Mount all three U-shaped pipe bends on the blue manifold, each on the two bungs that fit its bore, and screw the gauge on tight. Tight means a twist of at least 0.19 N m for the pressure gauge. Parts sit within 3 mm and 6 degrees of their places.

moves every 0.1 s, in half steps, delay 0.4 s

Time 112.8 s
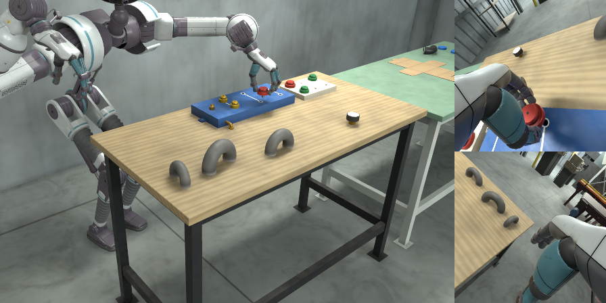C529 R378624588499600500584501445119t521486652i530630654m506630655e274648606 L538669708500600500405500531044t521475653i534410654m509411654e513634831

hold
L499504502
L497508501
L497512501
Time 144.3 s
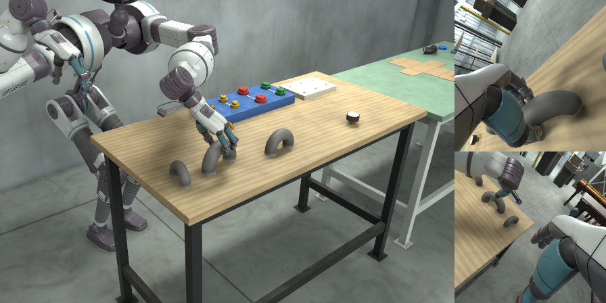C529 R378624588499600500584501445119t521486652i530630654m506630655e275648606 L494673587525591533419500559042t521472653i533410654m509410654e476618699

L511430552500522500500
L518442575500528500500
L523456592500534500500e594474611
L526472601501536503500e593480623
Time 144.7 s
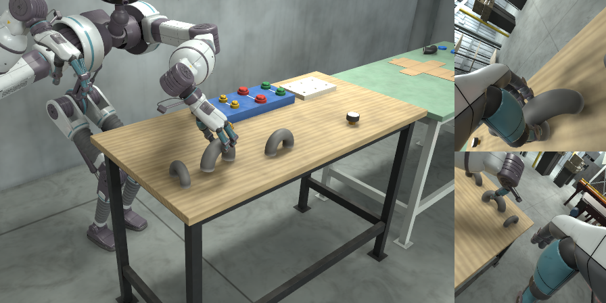C529 R378624588499600500584501445119t521486652i530630654m506630655e275648606 L495667588526591532422500563041t522472653i535410655m509412654e480614703

L525480603501538503500e585490626
L524486602501538503500e575500625
L524490600501538503500e568506634
L526488601501536503500e558508632
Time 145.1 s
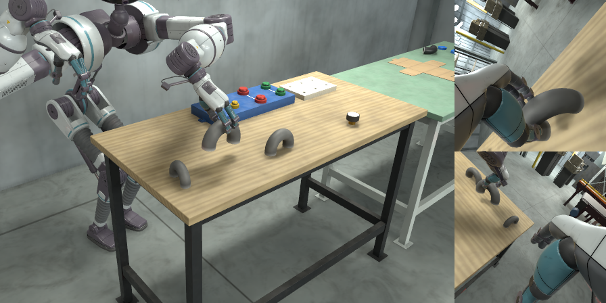C529 R378624588500600500584500445119t521486652i530630654m506630655e275648607 L499657604534591525438501578041t522472653i535410655m508412654e498608725

L525488603501536503500e548508631
L525492603501538503500e540512635
L526488601501538503500e533514639
L525490603501538503500e523518636
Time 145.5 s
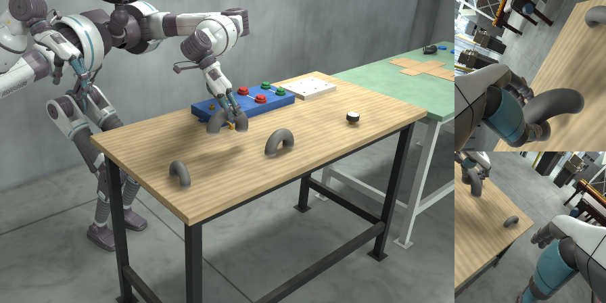C529 R378624588500600500584500445119t521486652i530630654m506630655e275648606 L504655624540591515462501592041t522472653i535410655m508412654e512609753

L525490603501538503500e514512637
L526490601499538502500e506514637
L526490601501538503500e499520632
L526488601501538503500e492518630
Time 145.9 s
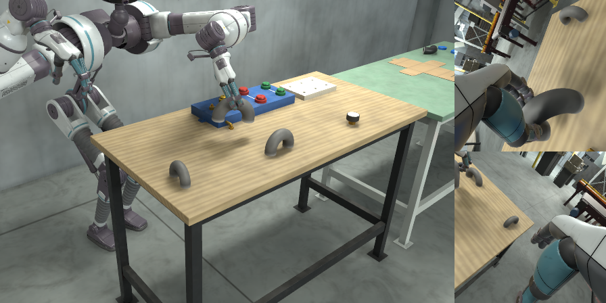C529 R378624588500600500584500445119t521486652i530630654m506630655e275649606 L509654645542590504488501599041t522472653i535410655m508412654e519613781

L528490602501538503500e485514625
L528490602501538503500e479516615
L528488602501538503500e475518610
L528488602499538502500e471522602
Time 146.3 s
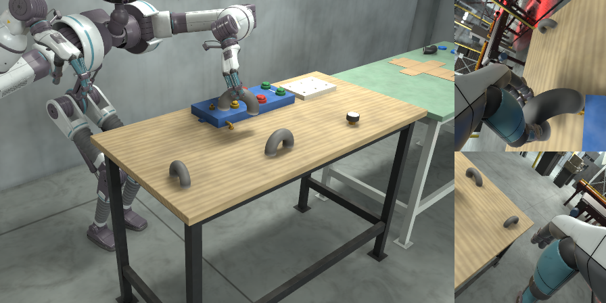C529 R378624588500600500584500445119t521486652i530630654m506630655e274648607 L514653666542590492516501599041t522472653i535410655m508412654e518616809

L528492602499538502500e469522589
L529492600501538503500e469520582
L529492600502538501500t501466490i497518496m500514495e471518570
L527496593502534501500e473516558
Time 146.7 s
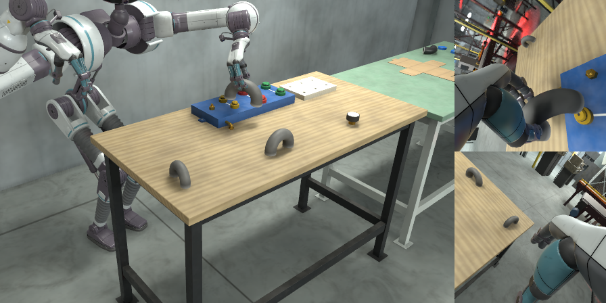C529 R378624588499600500584500445119t521486652i530630654m506630655e275649606 L519652687538590481543501590041t522472653i535410655m508412654e513620833

L523492579501530503500e477510545
L516496560501524503500e484506529
L512504542502516501500e490506518
L507502523502508501500e495502509
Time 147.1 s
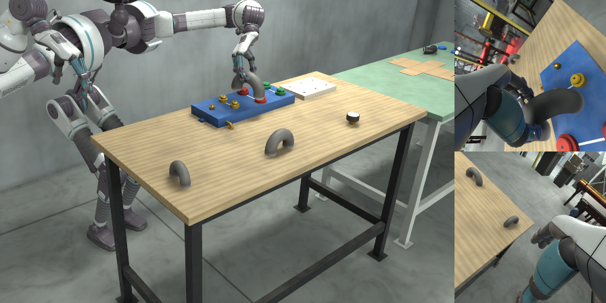C529 R378625588499600500584501445119t521486652i530630654m506630655e275649606 L525652707532590471566501575041t522472653i535410655m509412654e506625849

L503500509t501467490e496496505
hold
hold
hold
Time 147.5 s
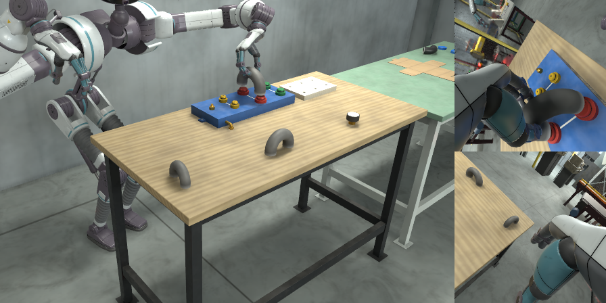C529 R378624588499600500584500445119t521486652i530630654m506630655e275648606 L528652718527590466577501564040t522472653i534410655m509412654e503626854

hold
hold
hold
hold
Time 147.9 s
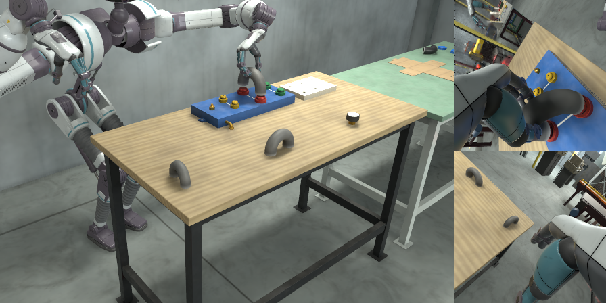C529 R378624588499600500584501445119t521486652i530630654m506630655e274648607 L528653719526591467577501564041t522472653i534410655m509412654e503626854

L497494501
hold
hold
L499498502494502498500
L499500502489502496500
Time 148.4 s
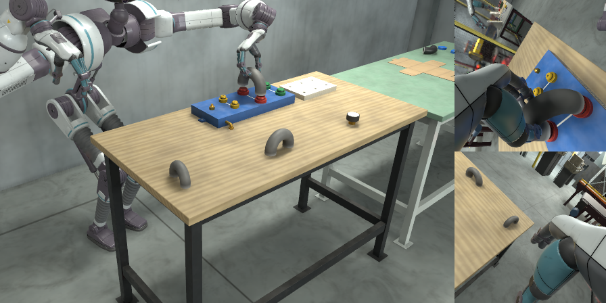C529 R378624588499600500584501445119t521486652i530630654m506630655e274648607 L528653719526591467577501564041t522472653i534410655m509412654e503626854

L499502504486500498500
L499502504488500498500t500468490m500514495
L499504502
L498506499
L498508499
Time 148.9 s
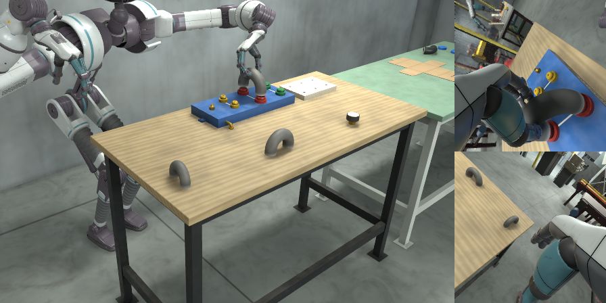C529 R378624588499600500584501445119t521486652i530630654m506630655e274648607 L528654719528588461577504563041t522472653i534410655m509412654e501627857

L497508501
L497508501
L497508501t501471492i497517496m500513496
L497510501t500478495i497513497m500510497
